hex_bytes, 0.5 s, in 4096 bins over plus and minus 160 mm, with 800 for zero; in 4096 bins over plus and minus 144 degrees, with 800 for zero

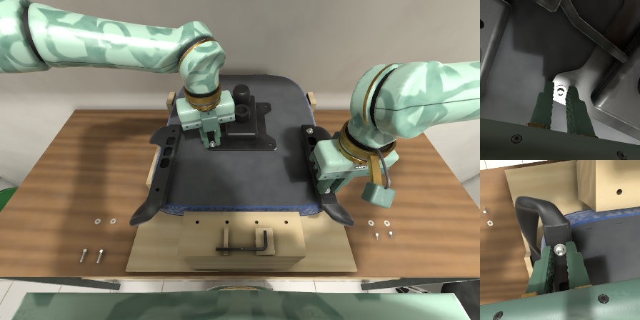R 178 353 189, 0 100 0, -99 0 -10, 17. L -70 371 325, 0 100 0, 96 0 28, 17. Base. Head 0 54. Camera 1388, 0 81 58, 100 0 0

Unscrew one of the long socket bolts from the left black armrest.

7F48018017FE8009F2FFF7FA8067F57FF7FF9F0FFF800800800800800
